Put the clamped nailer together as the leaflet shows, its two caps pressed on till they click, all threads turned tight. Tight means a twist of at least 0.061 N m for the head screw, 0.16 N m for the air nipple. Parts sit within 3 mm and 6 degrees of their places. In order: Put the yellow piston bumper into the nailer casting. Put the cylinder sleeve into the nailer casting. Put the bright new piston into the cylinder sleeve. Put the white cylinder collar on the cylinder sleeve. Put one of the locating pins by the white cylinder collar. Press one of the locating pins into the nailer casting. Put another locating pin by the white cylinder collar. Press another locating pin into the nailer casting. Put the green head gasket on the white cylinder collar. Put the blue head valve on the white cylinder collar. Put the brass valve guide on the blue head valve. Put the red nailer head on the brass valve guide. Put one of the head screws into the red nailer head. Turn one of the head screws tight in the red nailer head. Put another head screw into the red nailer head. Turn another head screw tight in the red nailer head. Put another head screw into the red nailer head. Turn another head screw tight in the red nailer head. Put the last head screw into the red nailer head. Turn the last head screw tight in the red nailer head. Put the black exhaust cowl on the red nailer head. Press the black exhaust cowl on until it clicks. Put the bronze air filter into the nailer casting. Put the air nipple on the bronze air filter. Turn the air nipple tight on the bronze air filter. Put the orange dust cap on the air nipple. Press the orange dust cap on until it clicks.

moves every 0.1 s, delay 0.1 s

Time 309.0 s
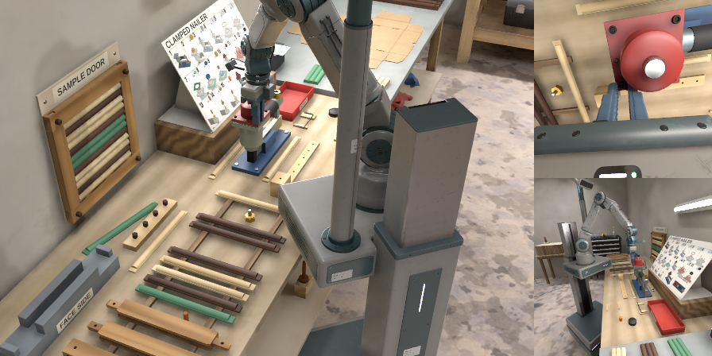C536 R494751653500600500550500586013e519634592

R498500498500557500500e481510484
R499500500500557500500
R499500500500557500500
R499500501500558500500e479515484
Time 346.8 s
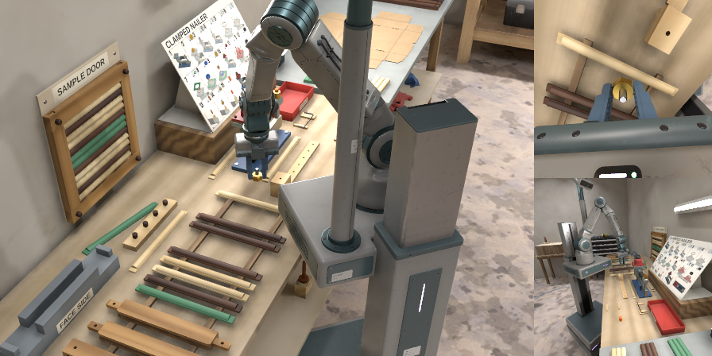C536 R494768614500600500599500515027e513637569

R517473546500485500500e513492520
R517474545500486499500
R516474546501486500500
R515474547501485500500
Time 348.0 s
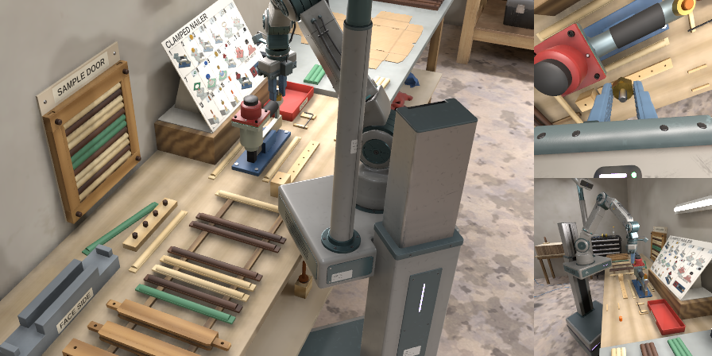C536 R507743677500600500567500574027e518638603

R500502555500483500500e496524542
R500508551501485501500e497526541
R500515544501487501500
R500517526501492500500
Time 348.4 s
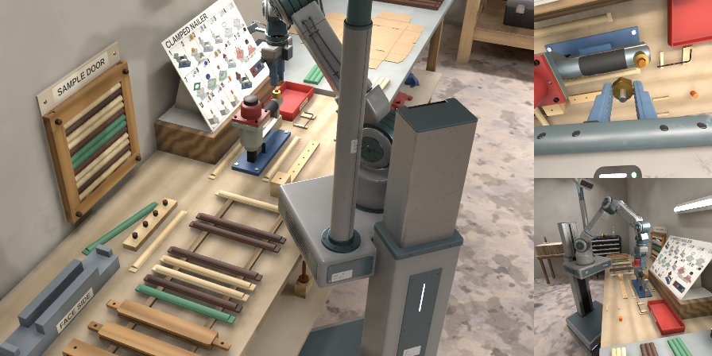C536 R507744699500600499547500588027e516648621

R500515510
R500508500
hold
R500500499
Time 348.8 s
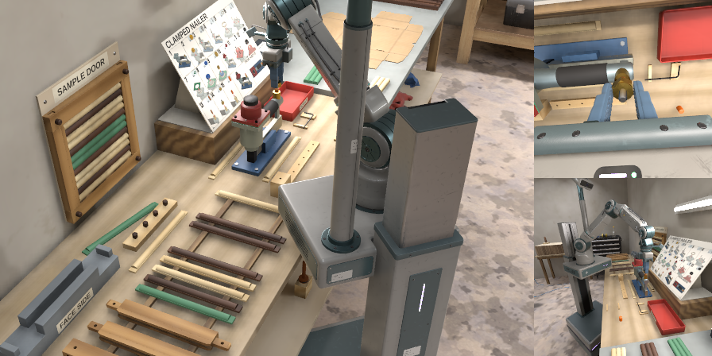C536 R507750706500600500541500591027e515654627

hold
hold
hold
R500502500
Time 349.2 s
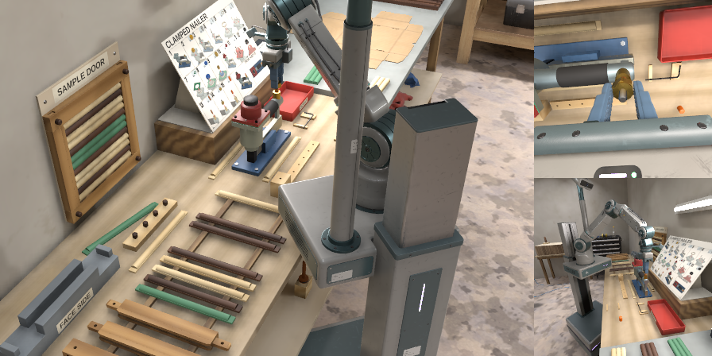C536 R507750706500600500541500591027e515654627

R500504500
R500505500
R500503500
R500502500
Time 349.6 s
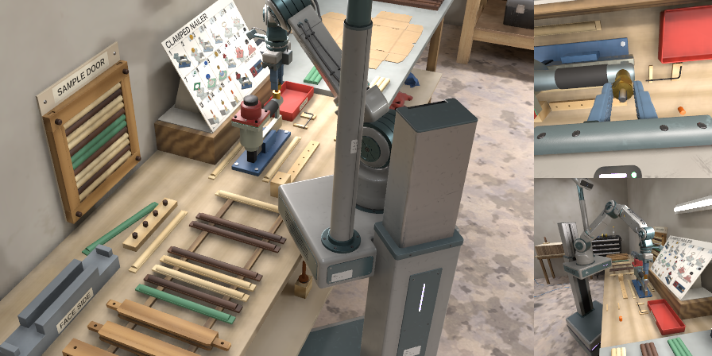C536 R507752706500600500541500591027e515654628

R500502500
R501503500
R501503500
hold
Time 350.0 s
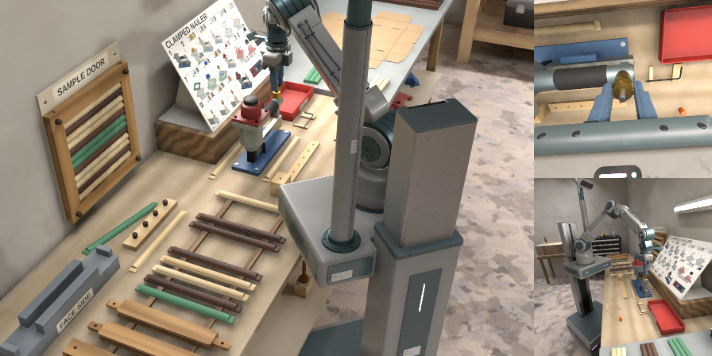C536 R507753706500600500541500591027e515654628

hold
hold
R500501499
R500502500
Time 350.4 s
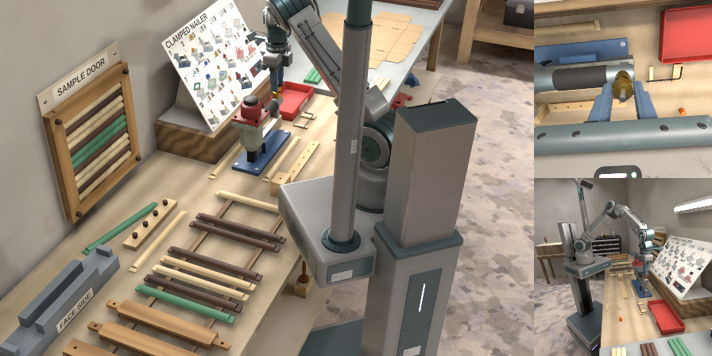C536 R507753706500600500541500591027e515655628

hold
hold
R500500499500521500500
R500500499500541500500
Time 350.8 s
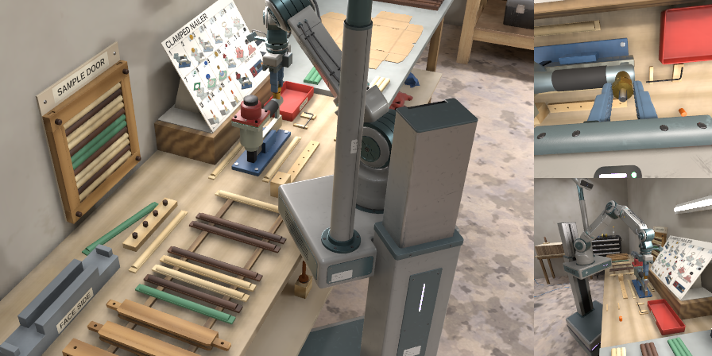C536 R507754706500600500543500590027e515655628

R500500500500551500500e484511495
R500500500500552500500
R501500500500552500500
R501500500500552500500e485512496
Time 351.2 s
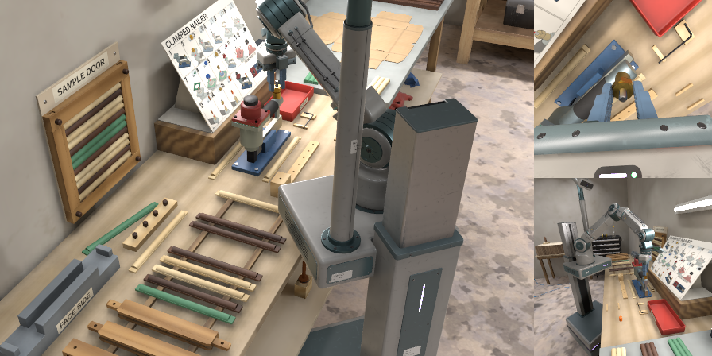C536 R507754706500600500592500538027e509658626

R501500500500552500500
R501500500500552500500
R501500500500552500500e487513496
R501500500500552500500
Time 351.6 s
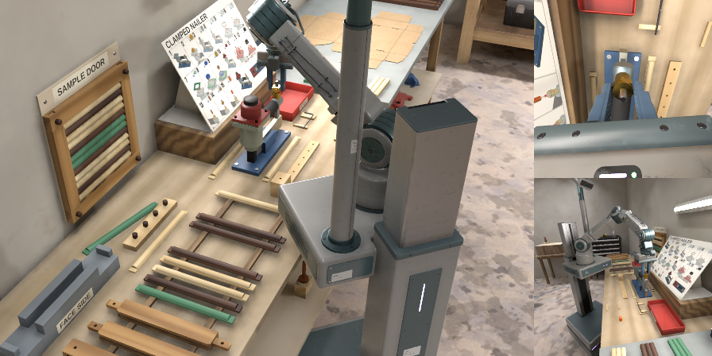C536 R507754706500600500594500465027e504663625

R501500500500551500500
R501500500500551500500e488513497
R502500500500552500500
R502500500500552500500
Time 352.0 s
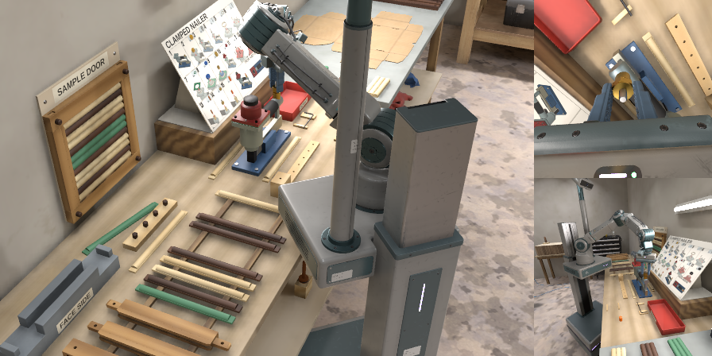C536 R507754706500600500545500411027e499668623

R502500499500552500500e489515497
R502500499500549499500
R502500499500531499500
R502500499500512499500
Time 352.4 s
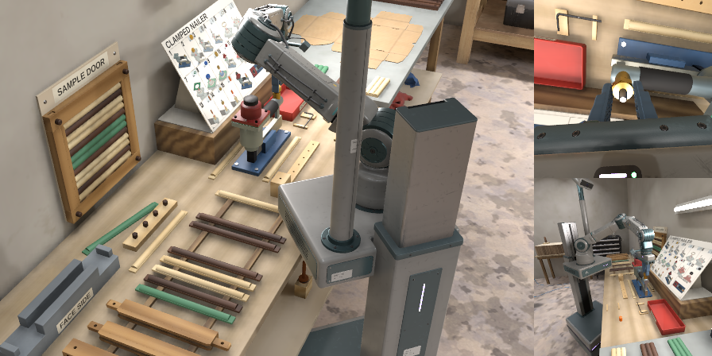C536 R507754706500600500476500403027e494674622

hold
hold
R502500499500500500510
hold
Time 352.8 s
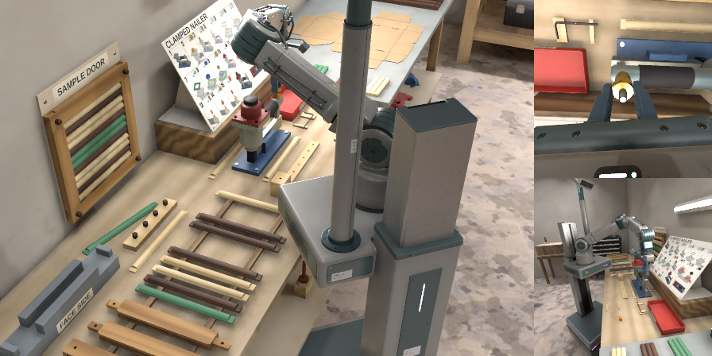C536 R507754706500600500472500404027e494675622

hold
hold
R500501500500496500500
R500500500500477500500
